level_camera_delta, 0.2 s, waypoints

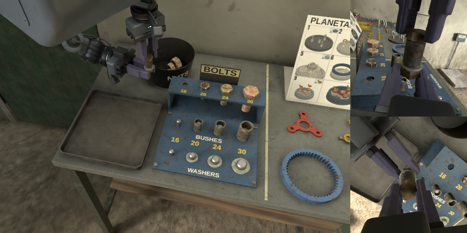R -74 546 666, 0 100 0, 82 0 57, 23. L -78 615 668, 89 0 -45, -45 0 -89, 23. Base. Camera 804, 1 78 62, 100 -1 0

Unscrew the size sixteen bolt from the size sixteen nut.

R500498500500400500488 L500500500501501499477 B500500500
